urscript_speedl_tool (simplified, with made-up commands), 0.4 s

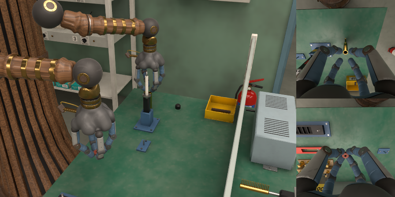R -170 641 761, 0 100 0, 91 0 42, 14, tips 0 -17 177, 17 -1 178, 0 17 178, -17 0 178. L 5 668 1263, 0 100 0, -41 0 91, 34, tips 0 27 179, 27 0 179, 0 -26 179, -26 0 179. Camera 1550, 0 50 86, 100 1 0

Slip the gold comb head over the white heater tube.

right: speedl(in_tool([0.000, 0.000, 0.000, 0.00, 0.00, 0.00]), a=5)
right: rq_move(255)
right: set_thumb([0.000, 0.000, 0.000])
right: set_index([0.000, 0.000, 0.000])
right: set_middle([0.000, 0.000, 0.000])
right: set_ring([0.000, 0.000, 0.000])
left: speedl(in_tool([0.001, 0.000, 0.033, 0.00, 0.00, -0.02]), a=5)
left: rq_move(210)
left: set_thumb([0.000, 0.000, 0.000])
left: set_index([0.000, 0.000, 0.000])
left: set_middle([0.000, 0.000, 0.000])
left: set_ring([0.000, 0.000, 0.000])
